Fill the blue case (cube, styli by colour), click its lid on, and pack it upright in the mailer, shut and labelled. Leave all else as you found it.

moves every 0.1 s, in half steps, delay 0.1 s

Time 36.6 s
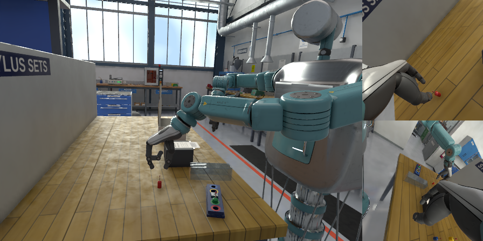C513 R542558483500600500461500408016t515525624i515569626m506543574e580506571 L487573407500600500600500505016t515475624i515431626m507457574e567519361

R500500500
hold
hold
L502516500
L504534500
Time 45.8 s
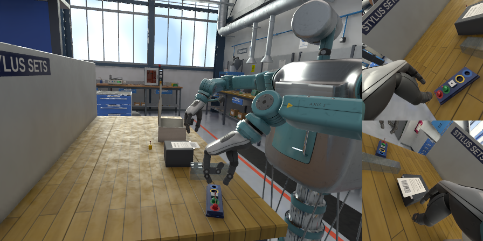C513 R515563487501600500422500437019t515523624i515570626m506543574e570510565 L528567377500600500600500491015t515474624i515432625m506456574e601514319

R429514513500538502500e465506475
R431512513500536502500
R431512513500536500500
R429514513500538500500
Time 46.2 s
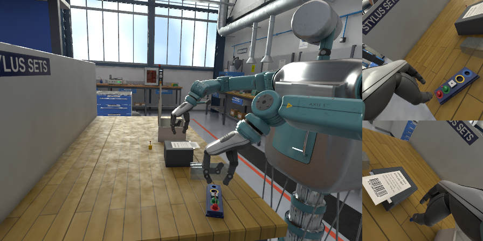C513 R499566490500600499408500461019t515523624i515570626m506543574e563512560 L528567377500600500600500491015t515474624i515432625m506456574e601514319

R429514515502538502500
R429514515502538502500
R429514513500538502500
R431512513500538502500
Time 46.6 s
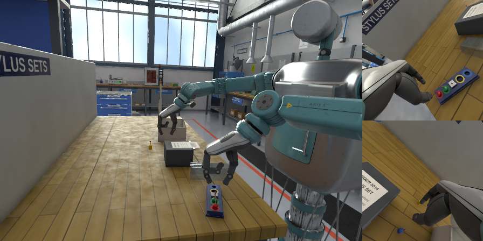C513 R484569493501600499401501488019t515523624i515570626m506543574e556515552 L528567377500600500600500491015t515474624i515432625m506456574e601514319

R433512513500536500500
R441510510500530500500
R455508509502524502500
R472504505502514502500
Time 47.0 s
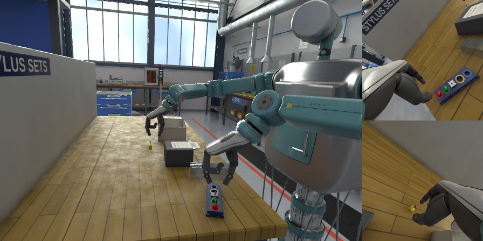C513 R469572495501600499401501516019t515523624i515570626m506543574e547518540 L528567377500600500600500491015t515474624i515432625m506456574e601514319

R488502501500506502500
hold
hold
hold
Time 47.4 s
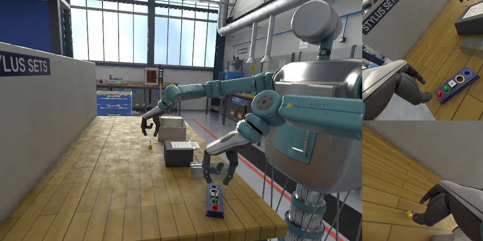C513 R466573495500600499402500521019t515523624i515570626m506543574e546519539 L528567377500600500600500491015t515474624i515432625m506456574e601514319

hold
R500516500e500498498
R502534500
R502544500
R502546500
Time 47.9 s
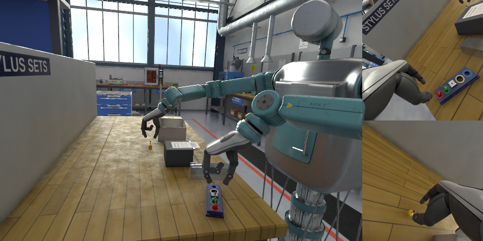C513 R466576495500600499402500521019t515523624i515570626m506543574e547519538 L528567377500600500600500491015t515474624i515432625m506456574e601514319

R500540500
R500532500
R500524498
R500518500
